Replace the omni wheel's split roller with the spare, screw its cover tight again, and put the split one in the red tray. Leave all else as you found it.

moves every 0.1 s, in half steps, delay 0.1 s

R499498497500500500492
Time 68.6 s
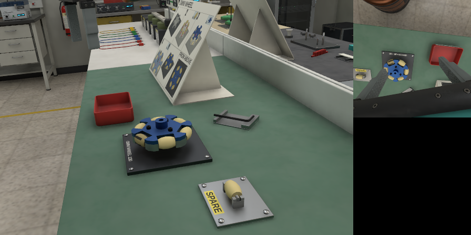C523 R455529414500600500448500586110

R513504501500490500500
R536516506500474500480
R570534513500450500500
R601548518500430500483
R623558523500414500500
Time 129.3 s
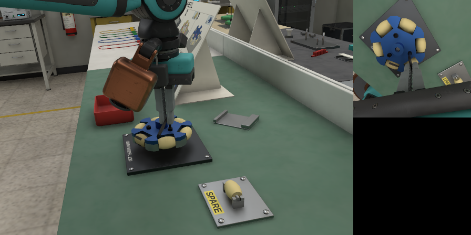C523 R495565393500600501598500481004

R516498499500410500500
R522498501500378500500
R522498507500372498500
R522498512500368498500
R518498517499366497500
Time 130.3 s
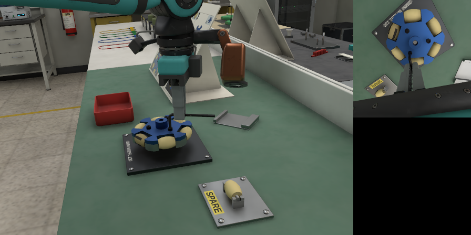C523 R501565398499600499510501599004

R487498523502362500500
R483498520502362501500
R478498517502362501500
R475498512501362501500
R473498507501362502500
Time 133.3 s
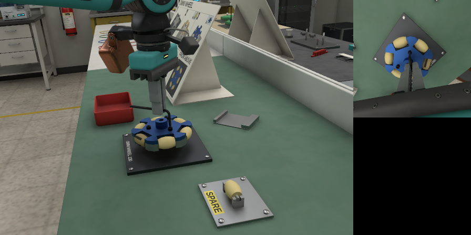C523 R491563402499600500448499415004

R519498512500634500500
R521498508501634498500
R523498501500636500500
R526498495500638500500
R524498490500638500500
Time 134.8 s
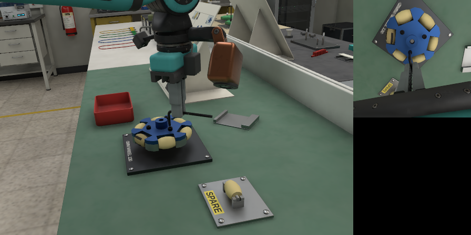C523 R500563396500600500552500586004

R476498486499632501500
R476498493499628502500
R477498496499612502500
R480498498500588500500
R486500499500560500500
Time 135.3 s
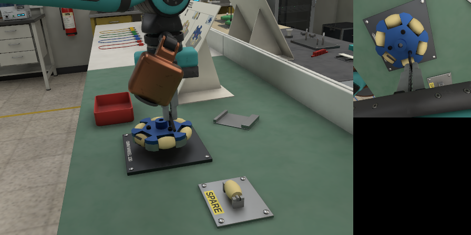C523 R496563393500600500600500505004

R492502501500534500500
R498508500500510502500
R500510500500496500500
R500506498500492500500
hold
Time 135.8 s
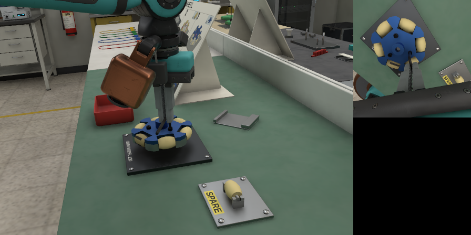C523 R494564393500600500598500479004

hold
R500500498502492500500
R506498499500456500500
R516498499500412500500
R522498502500382500500
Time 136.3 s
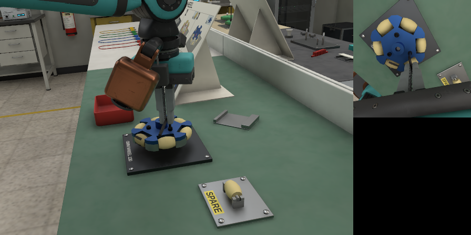C523 R495565393500600500599500489004

R524498507500370500500
R520498511500368498500
R517498517501366498500
R514498521501364498500
R508498525501362499500
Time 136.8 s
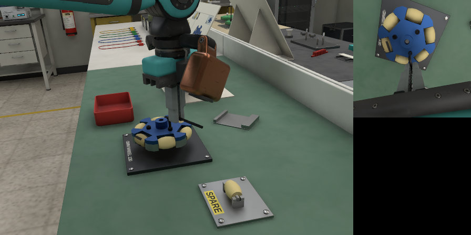C523 R500565395499600500567501575004

R503498526502362499500
R498498526502362499500
R492498525502362500500
R487498523502362500500
R482498521502362501500
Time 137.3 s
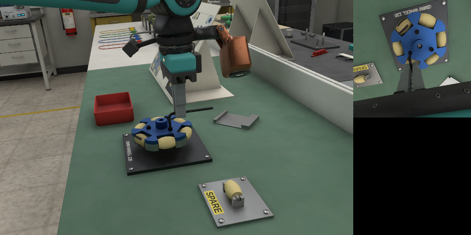C523 R501565401500600499468501595004

R478498517502362501500
R475498512501362501500
R473498507501364502500
R472498501501364502500
R473498495500364502500
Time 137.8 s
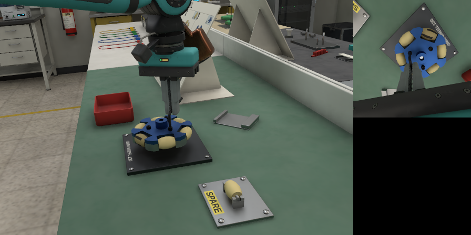C523 R497565404500600500402501519004

R474498492500366502500
R474498486500368500500
R478498481500370500500
R482498477500368500500
R487498477499370501500
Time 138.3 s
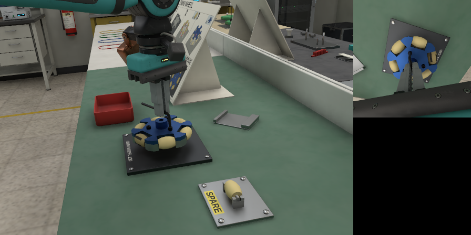C523 R491565403501600500432501427004

R492498475498370501500
R497498473498370501500
R502496475498382502500
R503496482498422502500
hold
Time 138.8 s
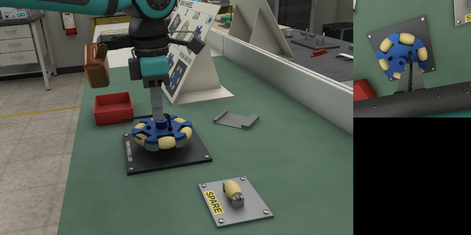C523 R490565397500600501523501403004

R499498497499490497500
hold
hold
hold
R497490501500514500500
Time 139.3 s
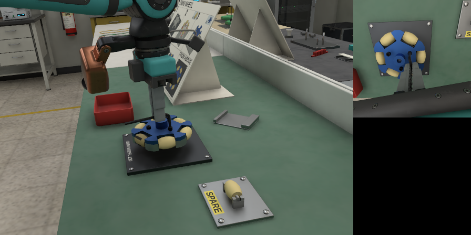C523 R490565397500600500539500408004

R496484505500534500500
R495484513500570500500
R496490518500600500500
R501496523500620500500
R505498522502628500500
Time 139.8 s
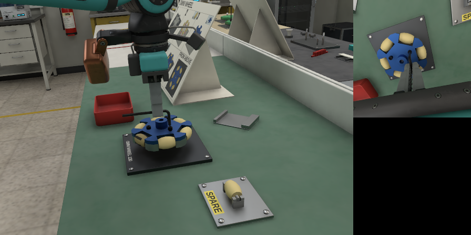C523 R490563399500600500504500400004

R509496521502632500500
R513496519502634499500
R517498516500634500500
R519498512500634500500
R521498508501634498500
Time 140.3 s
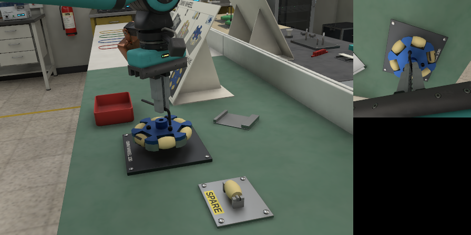C523 R492563403500600500418500442004

R523496501501636498500
R523498497500638498500
R524498490500638500500
R522498487500638500500
R520496480500640500500
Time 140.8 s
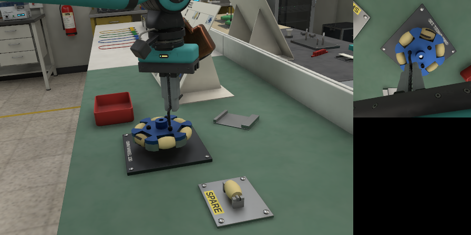C523 R498563404500600500409500541004

R513498478500640500500
R508498475499640499500
R503498474498640499500
R498496472498638499500
R494496473500636500500
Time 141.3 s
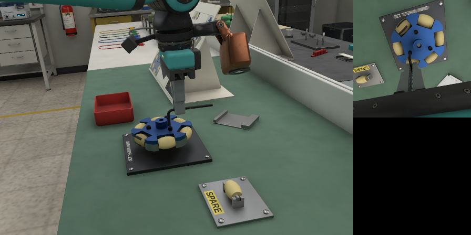C523 R501563399500600500492500600004

R489496475500634500500
R484498478501634502500
R480498482499634503500
R477498486499634501500
R477498491499628502500
